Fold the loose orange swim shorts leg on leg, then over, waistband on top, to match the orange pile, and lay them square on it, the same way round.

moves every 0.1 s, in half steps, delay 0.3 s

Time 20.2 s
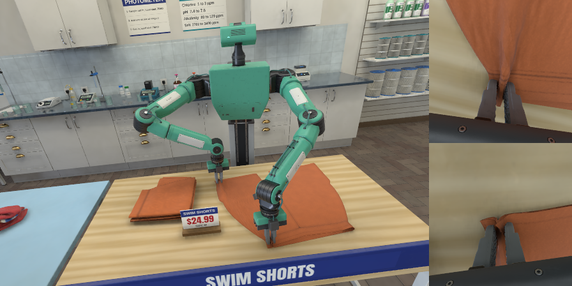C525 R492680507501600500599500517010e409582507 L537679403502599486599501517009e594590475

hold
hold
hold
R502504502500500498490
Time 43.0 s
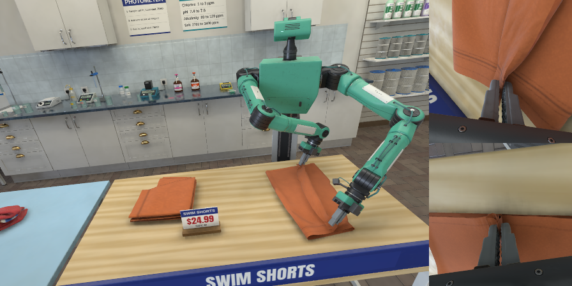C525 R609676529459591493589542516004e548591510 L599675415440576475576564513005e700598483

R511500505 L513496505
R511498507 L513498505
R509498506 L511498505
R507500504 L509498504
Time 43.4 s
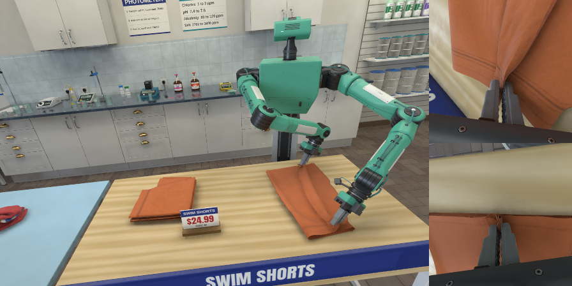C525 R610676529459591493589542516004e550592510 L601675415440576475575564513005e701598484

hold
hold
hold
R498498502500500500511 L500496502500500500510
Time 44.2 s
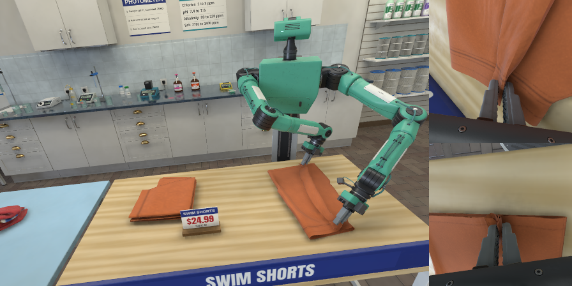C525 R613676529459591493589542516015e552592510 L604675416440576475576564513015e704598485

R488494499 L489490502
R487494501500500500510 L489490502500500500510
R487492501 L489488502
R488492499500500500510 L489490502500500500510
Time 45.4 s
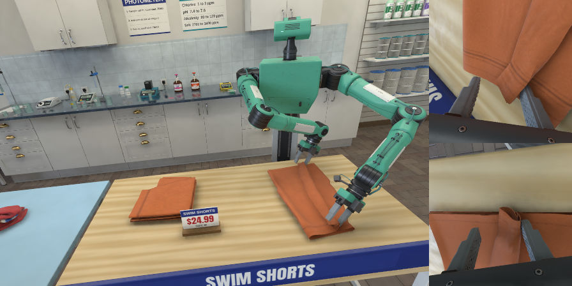C525 R607673529459591493589542515055e547590509 L600671415439576476575564513055e701596483

R498504502501500488500 L495504503505500479503
R498506500502500484500 L495506503504500472500e460476477
R498506500503500480503 L497508503505500468500
R498506500503500478500 L497508505506500466500
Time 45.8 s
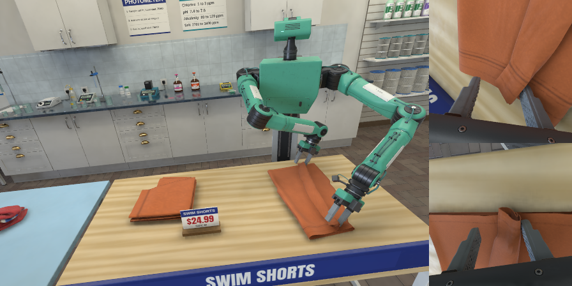C525 R607674528462592494591538516055e545590509 L599672415446581477580558514055e699595482

R498506502503498478500 L497508503506500464500
R498506500505498479500 L499506504507500463500
R500506500505500479500e446516510 L499504504507500463503
R500506500503500478500 L499504504506500466500
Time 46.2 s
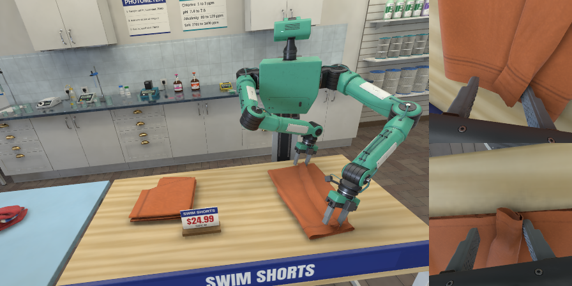C525 R607675528476597495596524516058e537591509 L599674415466592480591538516058e690590477

R500504500503500480500 L499504504505500470500e432488484
R500502500502500482500 L501502504504500474500
R502500500504500484500 L501498504503500478500
R508500502503500488500 L506498508502500484500
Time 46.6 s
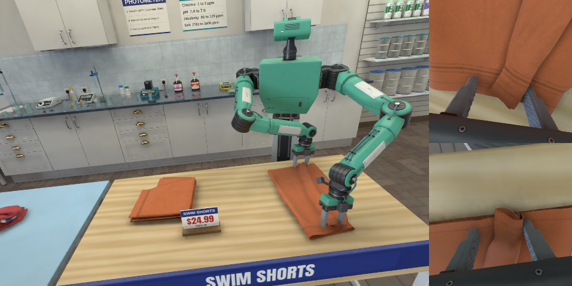C525 R607677527492600498598509517058e526594511 L599676415490598485598513517061e678587473

R515500499500500490500 L511496507501500488500
R523500499500500492500 L519496508500500490500
R527498498502500492500 L522498511502500492500
R531498499502500492500 L526498514501500494500
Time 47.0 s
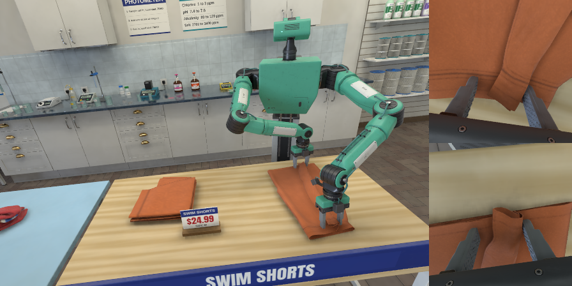C525 R608677527502600500598498517058e520595513 L600676416504599487599498517061e669584471

R531498499502500492500 L527498514501500494500
R531498499499500494500 L528496513501500494500
R531498499499500494500 L526498514501500494500
R531498499 L527498514501500494500
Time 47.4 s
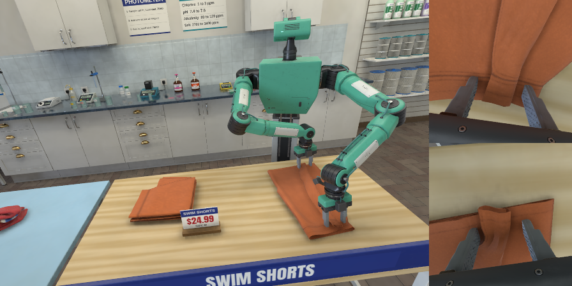C525 R615677526508600501598492517058e522597513 L605676418510599487598493517061e671584471

R531498499501500494500 L529498515501500494500
R533496499501500494500 L529496515499500494500
R533498499501500494500 L529496517
R533498499 L531496517501500496500
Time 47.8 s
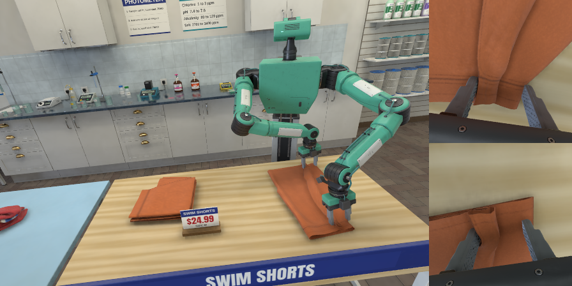C525 R621677526511599502598489517058e526599513 L611676420514598489598488517061e675583472

R533498499499500496500 L531498515501500496500e516492502
R531498499499500496500 L531498515501500496500
R531496499 L527496514501500496500
R531496501500500498500 L527496514
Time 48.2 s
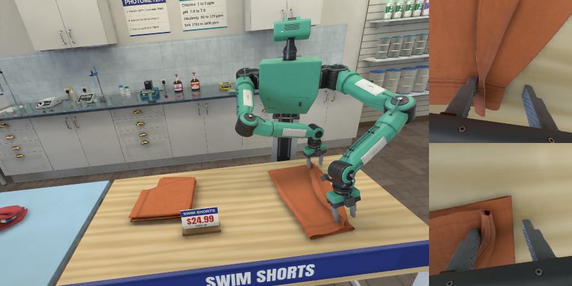C525 R629677525515599503597485517058e530600513 L617676423517598489597485517061e680581472

R529494500500500498500 L528494513
R528486502 L528484513
R528474502 L526472512
R530460503 L526458512
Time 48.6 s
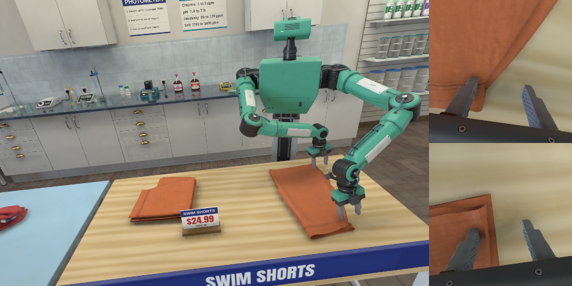C525 R635676525516599503597483517058e536601513 L624676426519598489597483516061e685579473

R526452502 L524448510
R522454503 L521452509e520472503
R514466503 L513464507e514478503
R505482503 L505480503
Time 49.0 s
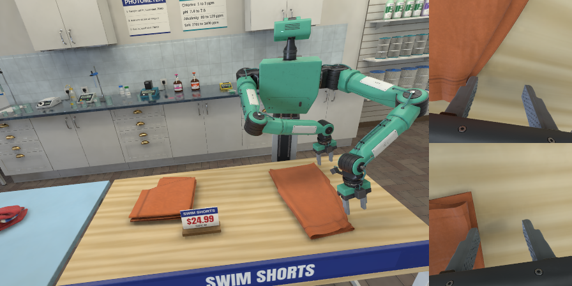C525 R642670524517599503597483517058e541600512 L630669428519598489597483516061e692576475

hold
R500500502
hold
L500496502
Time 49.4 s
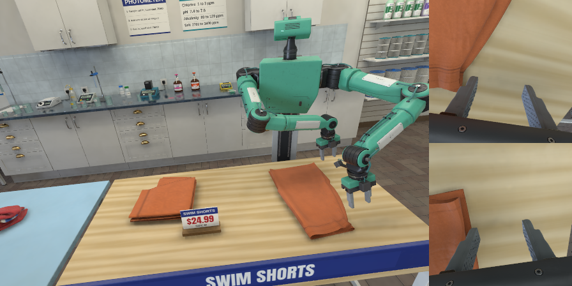C525 R644665525517599503597483517058e544596511 L632663429519598489597483516061e697571476

hold
hold
L500496502
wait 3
B500498504
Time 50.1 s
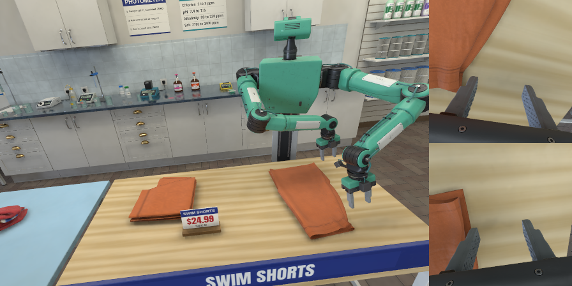C525 R644665525517599503597483517058e544596511 L632663428519598489597483516061e697571476

B502492515
B504484531
B506477547
B507471559
B509466567
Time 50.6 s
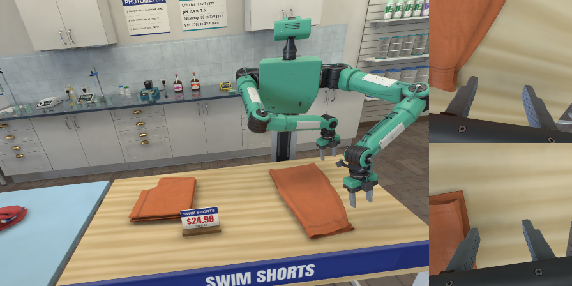C525 R645665526517599503597483520058e545596510 L636663429519598490597483519061e698571478

B510464571
B509465570
B508469564
B507473555
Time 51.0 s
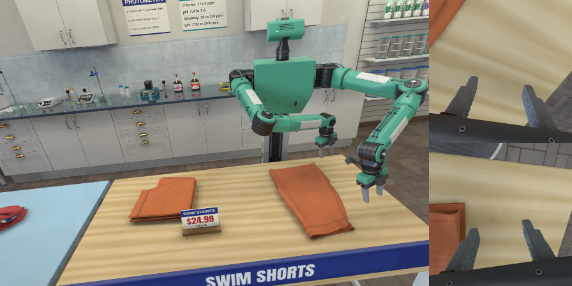C525 R645664534516599506592483537058e549596501 L653663437521598493592483536061e705571494

B506480542
B503488526
hold
hold
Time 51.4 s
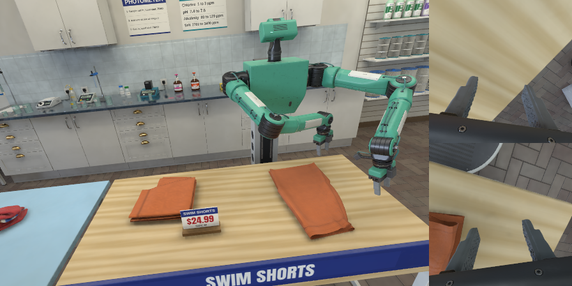C525 R643665542514599509584483552058e555596492 L668663448521598497584483552061e710571515

hold
hold
hold
hold
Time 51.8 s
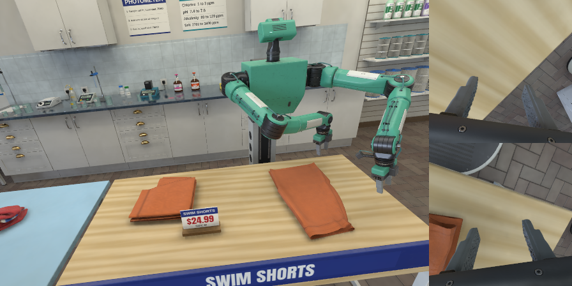C525 R644665543514599509582483555058e558596490 L671663451521598498582483554061e711571520

hold
hold
R480492487500508500500 L495494497500508500500
R459486472502514500500 L488488491500514502500
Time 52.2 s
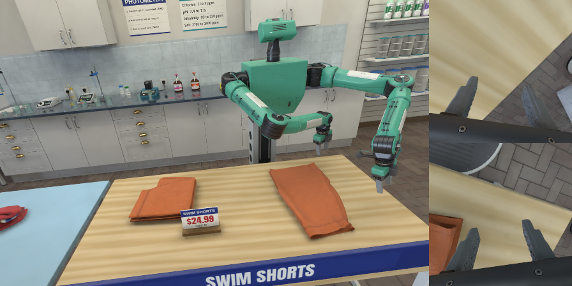C525 R643665543514599509582483555058e557596490 L671663450522598498582483554061e711571520

R445482463504518501500 L483486486500518502500
R441480460504520501500 L481486485500520502497
R440478456504524501500 L483486486500524502500
R439480451504526501500 L481484485500526502500
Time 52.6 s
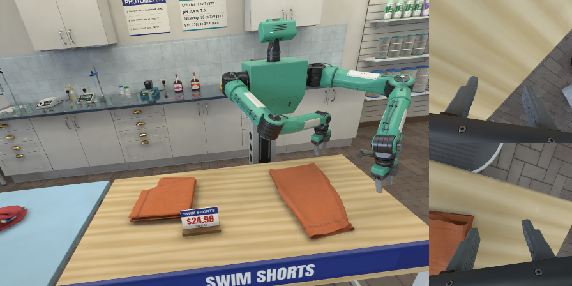C525 R638663539514599509585483549058e553595488 L670662449520598496586484549061e710571520

R436480446504526501500 L479484485500526502500
R435480444504528501500 L475484482499528504500
R433480442504530501500 L475486482501530504500
R432480437504530501500 L473486482501532504500e483494484
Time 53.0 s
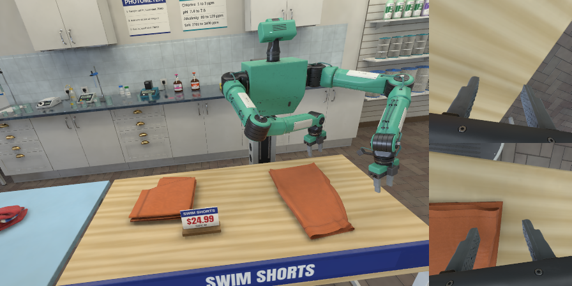C525 R626659529516598510593482533058e538593482 L666659445518598493593485533058e709570518

R433480433506532501500 L471486481499532504500
R434482430505534503497 L470486481499534504500
R436484430505534503500 L468490480500534502500
R439486427504534501500 L466490480499534504497
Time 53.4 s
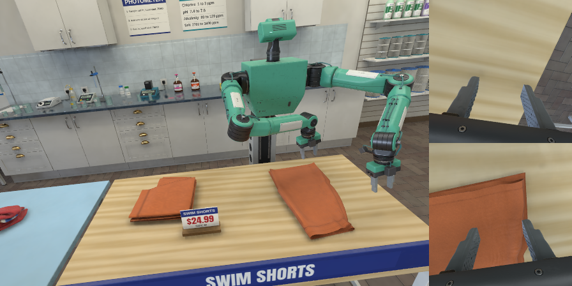C525 R612655516517598509598482511058e519590479 L661657441513599490599488511058e707569517

R441488425506534501500 L464490479499536504497
R444490422506536501500 L463492481499536504500
R448492421506536501500 L463494483499536504500
R451494419504536501500 L461494481499536504500
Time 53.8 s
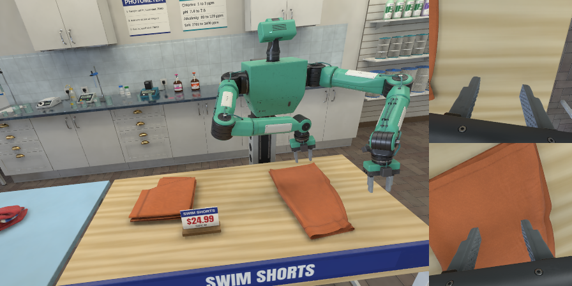C525 R599652500518598509598483485055e501587480 L654655436507599487599491486055e705569514

R455494418504536501500 L459496480499536504500e472504479
R459498419505536503500 L459498482501536504500
R463500418505538503500 L458498484501538504500
R469502419504536501497 L458500484499538504500
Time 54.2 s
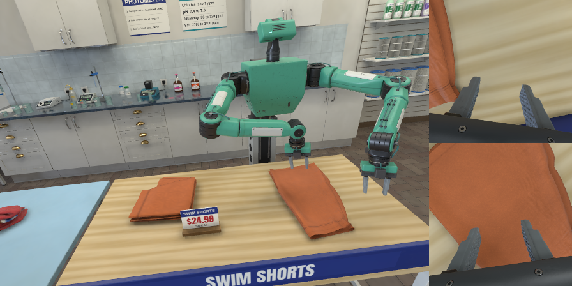C525 R589651483519598508590486460055e487585483 L646654432501599485591493460055e701571511

R474504418504536501500 L458500484499536504500
R476504419504534501500 L458502486499534504497
R481506420504534501500 L458506486499534504500
R485510423504534501500 L458506486499534504500
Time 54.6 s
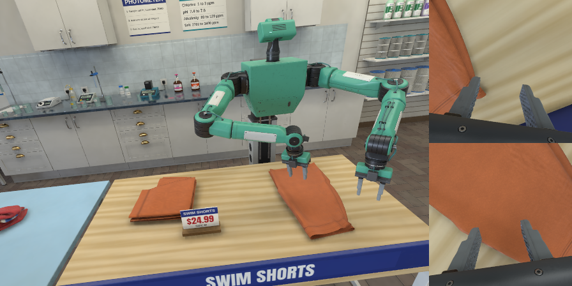C525 R582651465520598507577489437052e482584484 L638654428494599486577496436055e696572508

R488512426504532501500 L458506488499532504500e463512481
R492512426503532503500 L459506491499532504500
R496512429503530503500 L461506491500530502500
R499512432504528501500 L461508491502528502500
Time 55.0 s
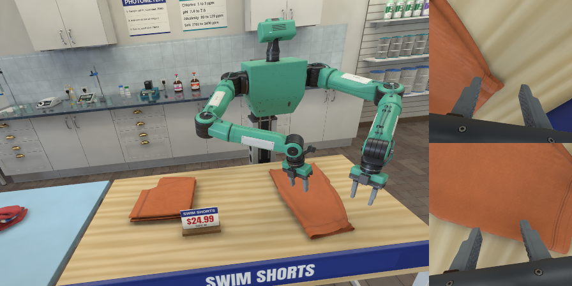C525 R578653447521598506558493419052e483585484 L629656425488599489559498419052e690575504

R501514434502528500500 L463510492499528504500
R502514439502526500500 L465508492499526504500
R505512444502524502500 L468508495500524502500
R506512448502522502497 L468508495500522502500
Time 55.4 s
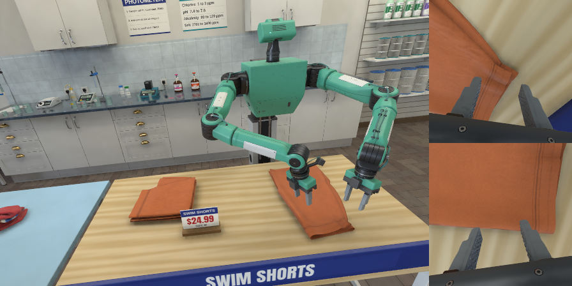C525 R578656432521598506539497408052e490587482 L620658422484598492540500408052e682578501

R506510454502520500500 L472506496500520502500
R505510462502516500500 L476506497500516502500
R503504478500510500500 L486504499
hold
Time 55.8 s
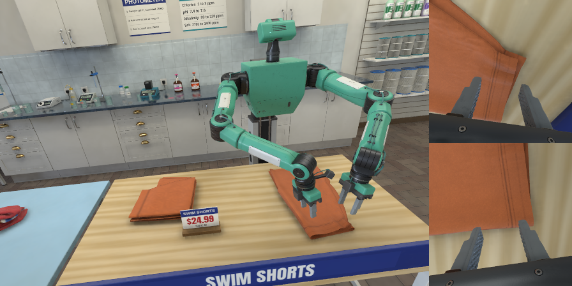C525 R579660419520598504523499403049e499588480 L613660420480598495523500403052e676581499

hold
R500498502
L500496502500502500500
hold
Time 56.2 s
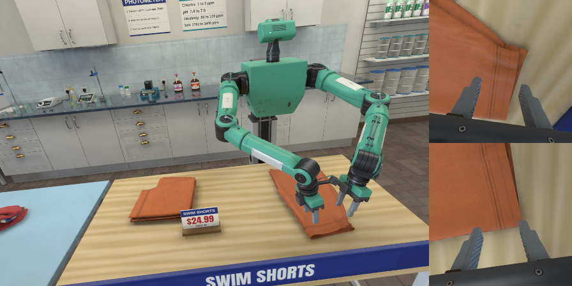C525 R579661415521598504517500401049e504589480 L611661420480598496518500402052e672583498

hold
hold
hold
hold
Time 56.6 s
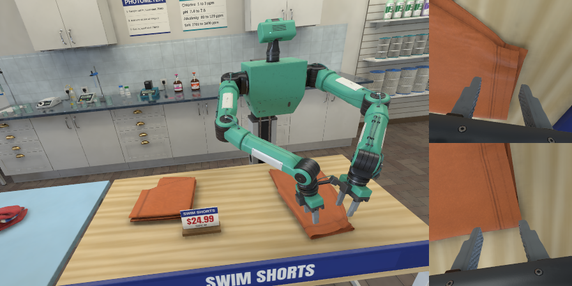C525 R579661415521598504517500401049e505589480 L611661420480598497517500401052e672583498

R502496502 L502500502
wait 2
R500496502
hold
R500498502 L501498504
R499506504 L501506504
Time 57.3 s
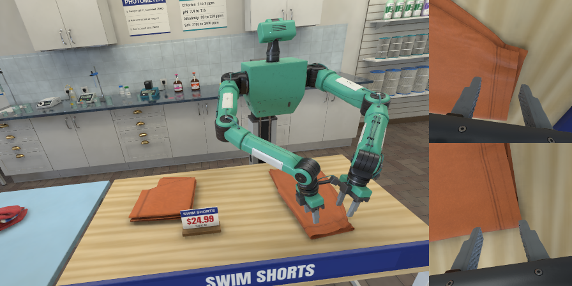C525 R579661415521598504517500401049e505589480 L611661420480598497517500401052e672583498

R501516504 L501516504e486506497
R501524504 L499524506
R501528504 L499526506
R501532504 L498530508
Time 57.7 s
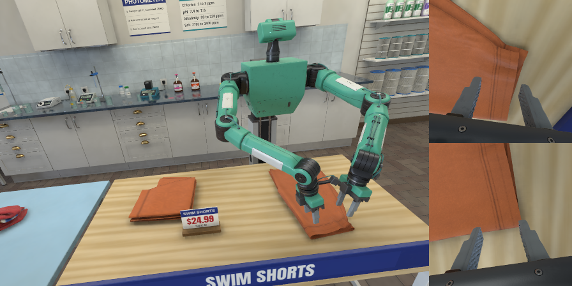C525 R579661415521598504517500401049e505589480 L611662420480598497517500401052e672583498

R501532504 L500530508
R501530504 L500530508
R501530504 L501528506
R501526504 L499524506
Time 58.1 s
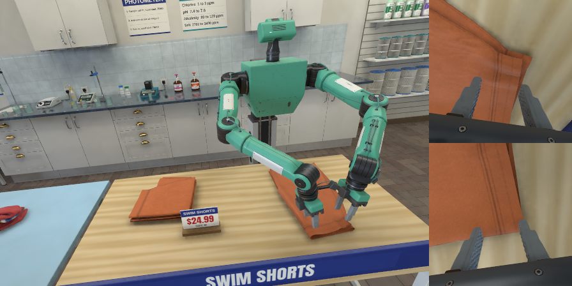C525 R580667415521598504517500401049e507592480 L611667421480598497517500401052e671586498

R501520504 L499520506
L499510504
hold
L499498504
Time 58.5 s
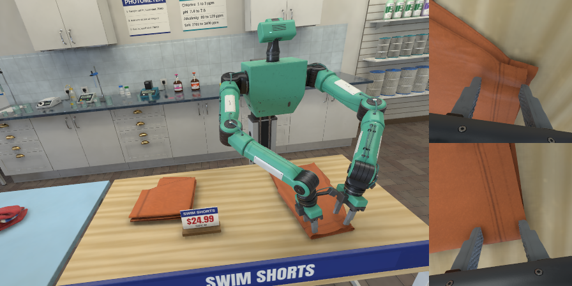C525 R580674415521598504517500401049e509595481 L611674422480598497517500401052e670590499

hold
hold
hold
R500500502
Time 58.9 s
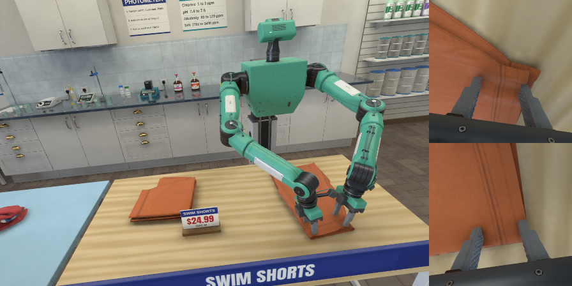C525 R580676415521598504517500401049e509596481 L611676422480598497517500401052e669591499

R499504504 L500502502
R501506504 L500504502
R501506504 L497506503
R502504502 L497506503
R502504502 L497506503500500500497
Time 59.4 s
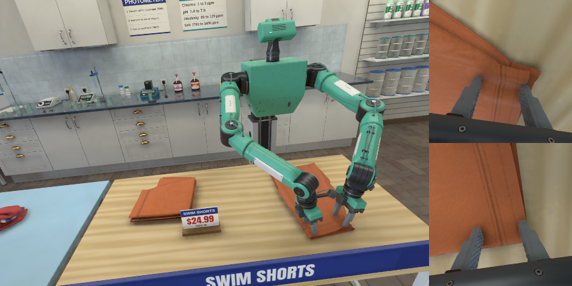C525 R580676416521598504517500401049e509596481 L611676422480598497517500401052e669591499

R502504502 L500504502500500500508
R501506504 L500504502
R502506502 L500506502
R502506502
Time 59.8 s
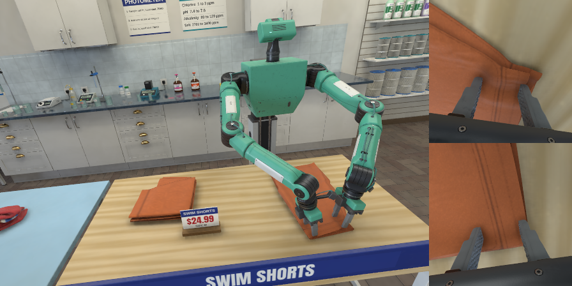C525 R581678415521598504517500401049e510597482 L610678422480598497517500401049e668592499

R502504502
hold
hold
hold
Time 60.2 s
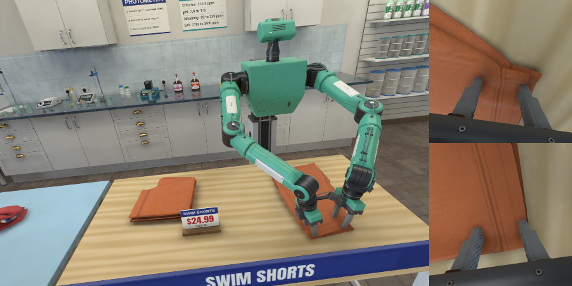C525 R581679416521598504517500401049e511598482 L610678422480598496517500401050e668592499

R502504502
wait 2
R501504504500500500496 L499506504500500500496
R501504506 L499504506
R500504508500500500495 L498504508500500500490
R500504508 L498506510
R498504508498500500494 L497504512502500500496
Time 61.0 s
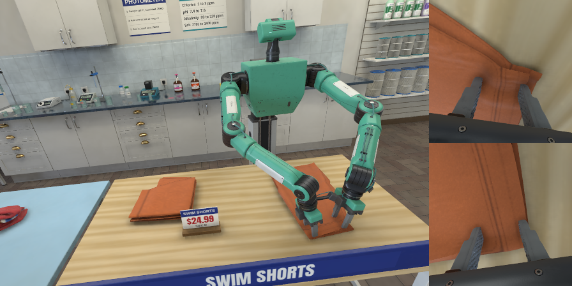C525 R581679416521598504517500401045e512598482 L610678422480598496517500401049e668592499

R498504510 L497504512
R498506510500500500495 L498506510502500500494
R498506510 L500506510
R498506508500500500495 L499506512502500500494
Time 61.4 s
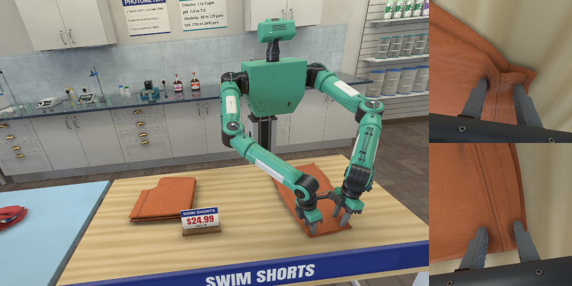C525 R581679417520598504517500401035e511598482 L610678423480598496517499401036e669592499

R498506510 L499506512
R498506510500500500494 L497506512502500500495
R498506510 L498506510
R496506509500500500494 L500506510502500500494
